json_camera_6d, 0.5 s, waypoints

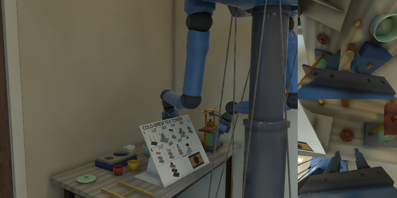R 390 241 1578, -34 86 39, 36 -26 89, 44. L 149 192 1656, 18 95 24, -88 5 47, 41. Base. Camera 531, 0 -99 -11
{"right": {"position": [0.390, 0.241, 1.578], "rotation": [-0.866, -0.447, 0.224, 0.365, -0.258, 0.895], "gripper": 0.044}, "left": {"position": [0.149, 0.192, 1.656], "rotation": [-0.431, 0.299, -0.851, -0.883, 0.052, 0.466], "gripper": 0.041}, "base": [0.000, 0.000, 0.000]}

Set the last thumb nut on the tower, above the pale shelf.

{"right": {"position": [0.390, 0.241, 1.578], "rotation": [-0.866, -0.447, 0.224, 0.365, -0.258, 0.895], "gripper": 0.044}, "left": {"position": [0.102, 0.246, 1.627], "rotation": [0.447, -0.110, -0.888, -0.867, 0.192, -0.460], "gripper": 0.050}, "base": [0.000, 0.000, 0.000]}
